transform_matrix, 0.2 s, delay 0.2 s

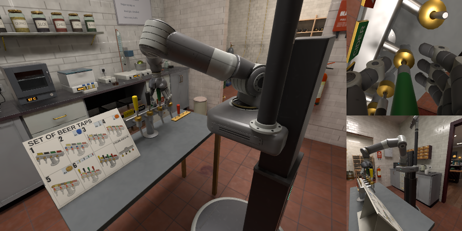R 581 51 1025, 0 0 -100, -87 -50 0, 46, tips 0 -35 176, 30 33 178, 0 34 178, -30 33 178. Base. Camera -190 668 1392, 66 -62 -42, -70 -71 -6
matrix: 0.498 -0.867 0.001 0.581 -0.867 -0.498 -0.004 0.051 0.004 0.001 -1.000 1.025; gripper: 0.046; thumb: 0.000 -0.035 0.176; index: 0.030 0.033 0.178; middle: 0.000 0.034 0.178; ring: -0.030 0.033 0.178
base: 0.000 0.000 0.000

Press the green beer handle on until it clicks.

matrix: 0.498 -0.867 0.000 0.581 -0.867 -0.498 -0.004 0.052 0.004 0.002 -1.000 1.022; gripper: 0.044; thumb: 0.000 -0.033 0.175; middle: 0.000 0.033 0.177; ring: -0.030 0.032 0.178
